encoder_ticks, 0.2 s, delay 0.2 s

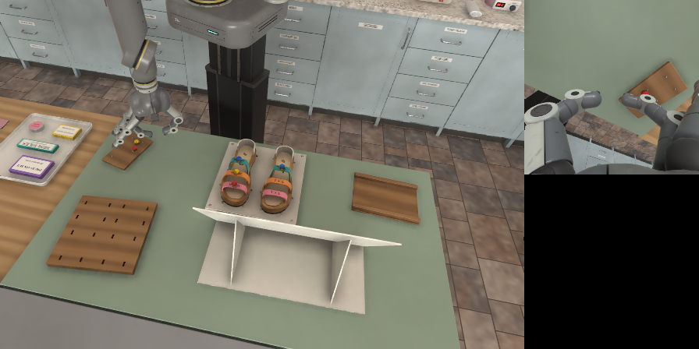R joints -5 47 -6 141 -26 -10 73, 352 -5 90, 0 0 -100, 75 -66 0, 29, tips 0 -27 158, 30 124 157, 0 25 160, -30 122 159. Torso joints 958. Base. Camera 919 664 847, -59 -30 -75, -51 86 6
1990,2579,1983,3657,1754,1931,2880,29,0,-27,158,30,124,157,0,25,160,-30,122,159,958,0,0,2048

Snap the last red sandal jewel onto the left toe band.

2144,2635,1994,3559,1629,1972,2781,29,0,-27,158,30,124,157,0,25,160,-30,125,156,958,0,0,2048
